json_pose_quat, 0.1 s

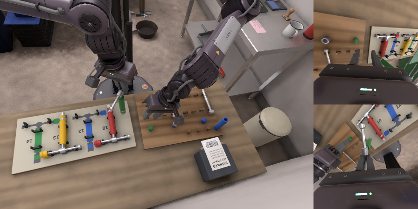R 419 -30 1022, 4 15 -99, -58 -80 -15, 7. L 496 55 923, 0 -37 -93, 0 -93 37, 34. Base. Camera 754 -50 1522, -44 21 -87, 23 97 11
{"right": {"position": [0.419, -0.030, 1.022], "rotation": [0.078, -0.950, 0.302, 0.004], "gripper": 0.007}, "left": {"position": [0.496, 0.055, 0.923], "rotation": [0.187, 0.982, 0.000, 0.000], "gripper": 0.034}, "base": [0.000, 0.000, 0.000]}

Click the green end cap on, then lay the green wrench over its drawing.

{"right": {"position": [0.423, -0.044, 1.021], "rotation": [0.056, -0.896, 0.441, 0.004], "gripper": 0.000}, "left": {"position": [0.504, 0.058, 0.903], "rotation": [0.057, 0.998, 0.000, 0.000]}}
